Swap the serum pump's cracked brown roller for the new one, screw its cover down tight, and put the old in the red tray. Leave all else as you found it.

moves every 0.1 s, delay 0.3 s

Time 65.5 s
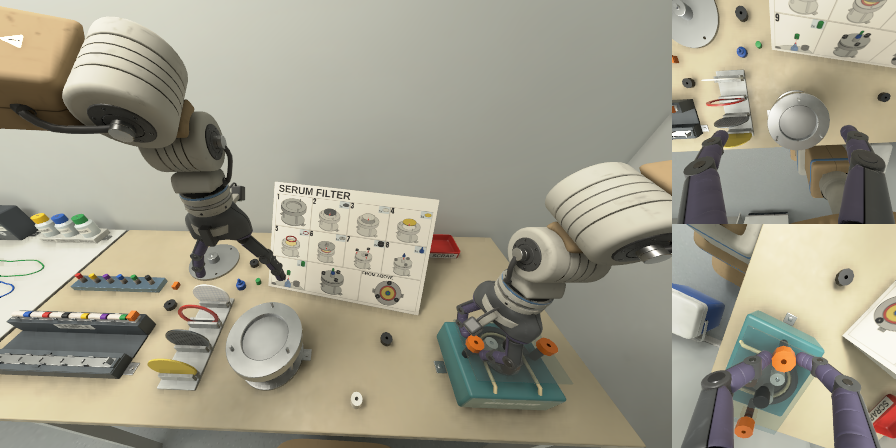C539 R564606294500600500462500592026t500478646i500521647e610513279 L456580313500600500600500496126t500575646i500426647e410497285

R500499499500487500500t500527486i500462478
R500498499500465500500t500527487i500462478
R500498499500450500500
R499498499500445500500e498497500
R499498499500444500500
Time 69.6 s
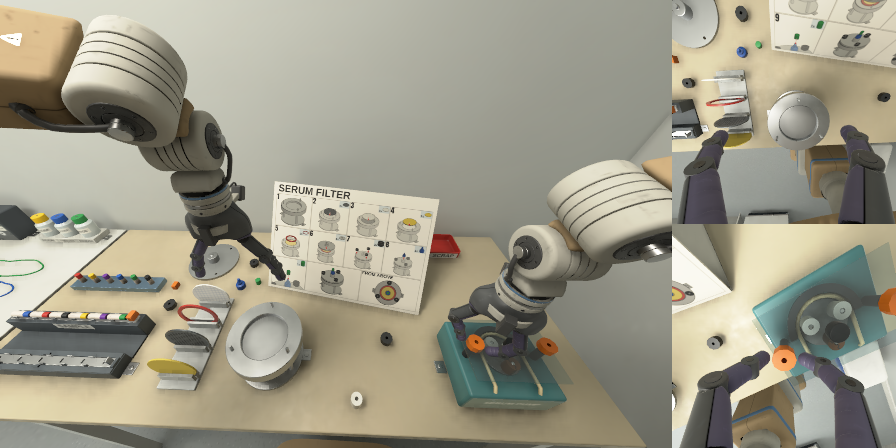C539 R564606294500600500578500437033t500475646i500524647e609510278 L456580313500600500600500496126t500575646i500426647e410497285

R499499499500556500500
R499499499500556500500e499501502
R500499499500556500500
R500499499500556500500
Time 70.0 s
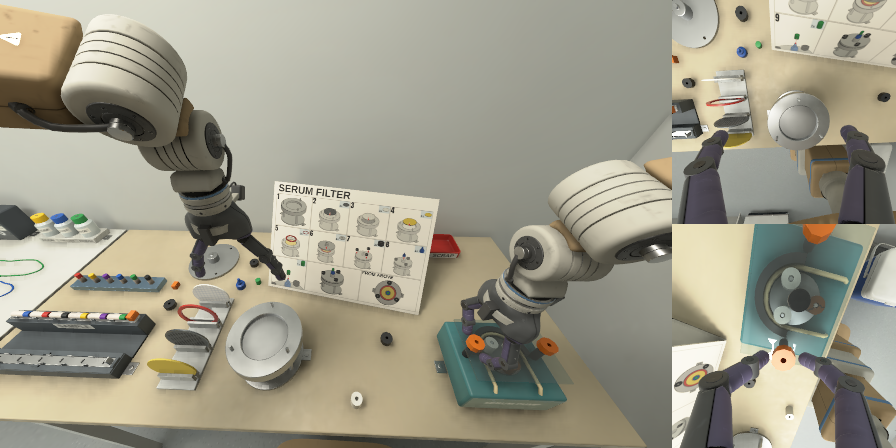C539 R564606294500600500506500400033t500475646i500525647e609511278 L456580313500600500600500496126t500575646i500426647e410497285

R500499499500557500500
R499498499500557500500e499501501
R499498499500557500500
R499499499500557500500
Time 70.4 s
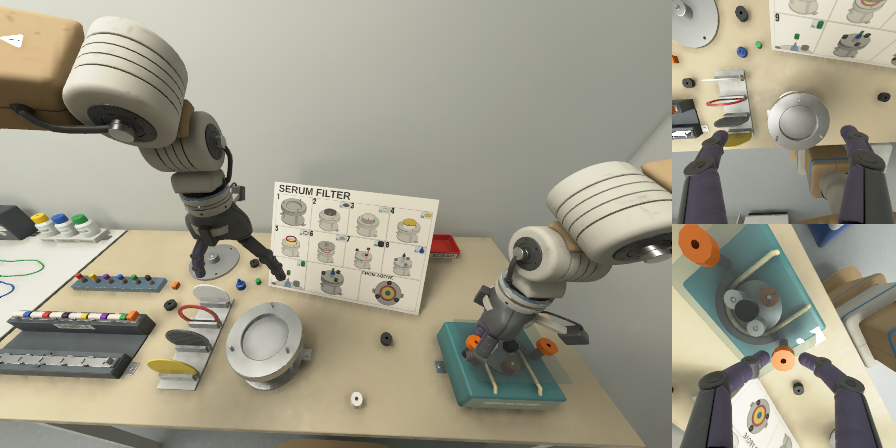C539 R564606294500600500430500428033t500475646i500525647e610512278 L456580313500600500600500496126t500575646i500426647e410497285

R500499499500557500500e500502501
R500499499500555500500
R500498499500556500500
R500499499500556500500e501500500
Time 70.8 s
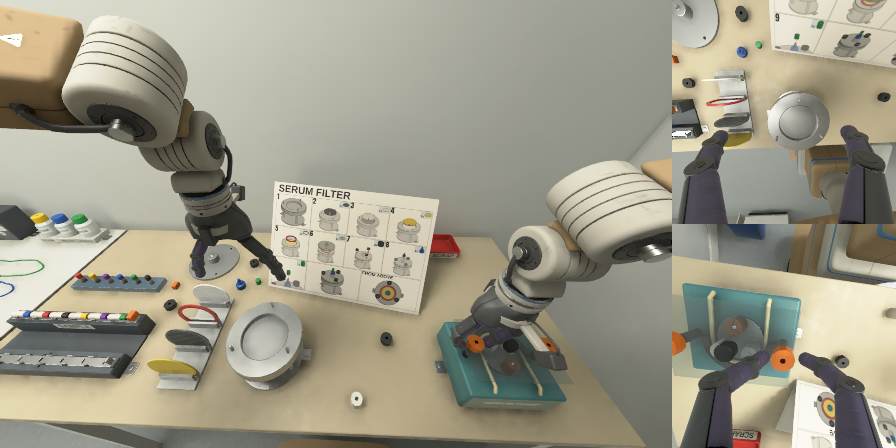C539 R564606294500600500400500504033t500475646i500525647e610513278 L456580313500600500600500496126t500575646i500426647e410497285

R499499498500557500500
R499498498500544500500t500506500i500495500
R499498499500522500500
Rt500506500i500495500
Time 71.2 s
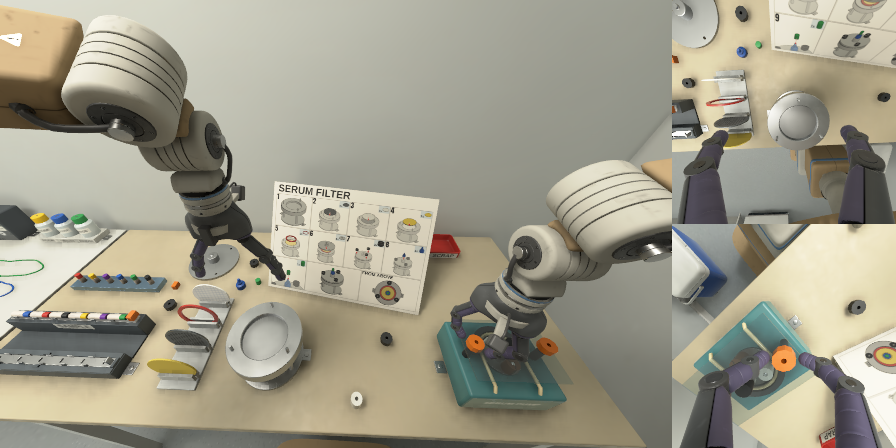C539 R564606294500600500436500577033t500475646i500525647e610513278 L456580313500600500600500496126t500575646i500426647e410497285

R500499499t500501500i500495500
Rt500507498i500492498
Rt500517493i500477490
Rt500527487i500465481
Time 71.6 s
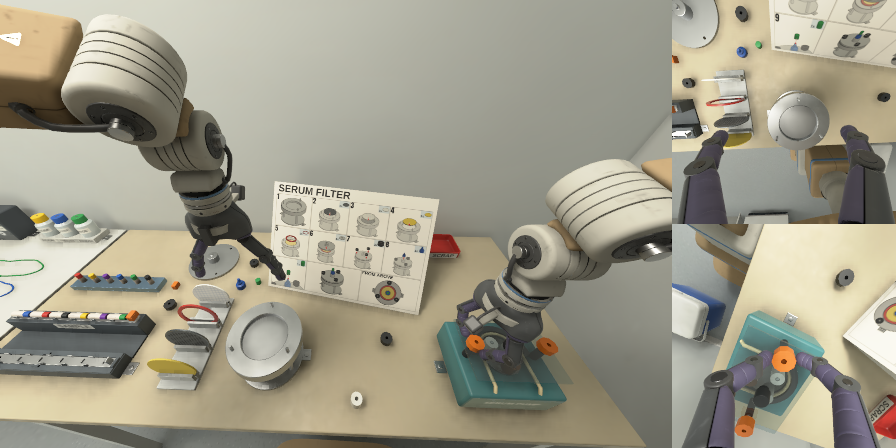C539 R564606294500600500461500592025t500479647i500521647e610513278 L456580313500600500600500496126t500575646i500426647e410497285

R499499499500488500500t500529485i500462478
R499498499500466500500i500462478
R499498499501449500500t500526488i500465481e499498500
R499498499501443500500t500526487i500463480
R499498499500443500500t500528486i500462478
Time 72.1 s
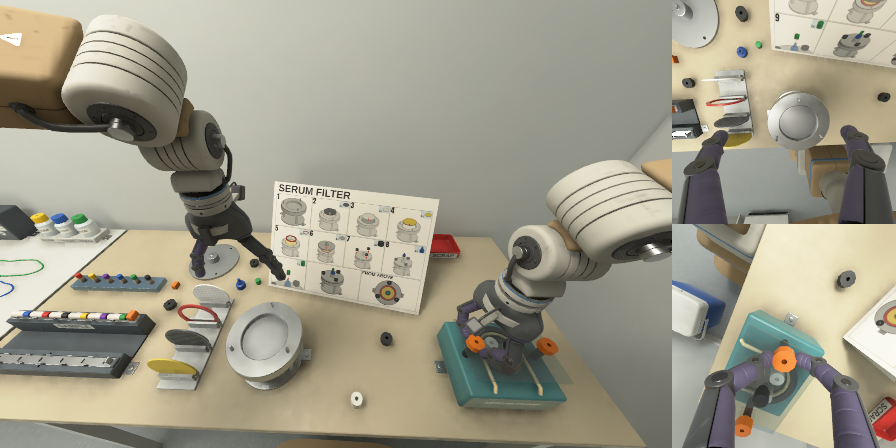C539 R564606294500600500455500589021t500482646i500519646e610513278 L456580313500600500600500496126t500575646i500426647e410497285

R499498499500445500500e497498500
R499498499500443500500
R499498499500444500500
R498498499500444500500e497496500
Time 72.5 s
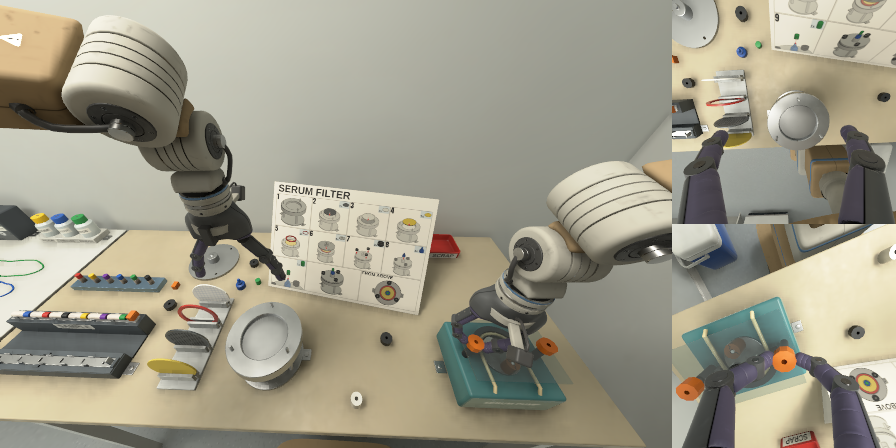C539 R564606294500600500405500532021t500482646i500519646e610513278 L456580313500600500600500496126t500575646i500426647e410497285

R498498499500444500500
R498498499500443500500
R498498499500444500500
R498498498500443500500
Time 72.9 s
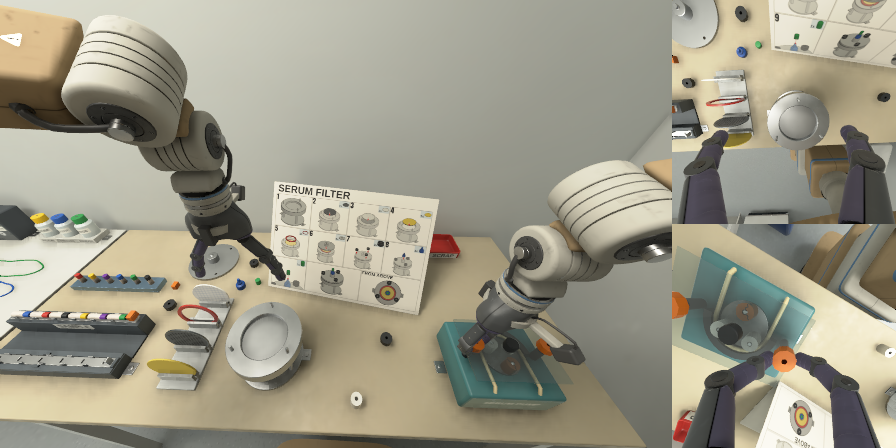C539 R564606294500600500413500451021t500482646i500519646e610512278 L456580313500600500600500496126t500575646i500426647e410497285

R498498498501443500500e497497500
R498498498500443500500
R499498498500443500500
R499498498500445500500e498498500
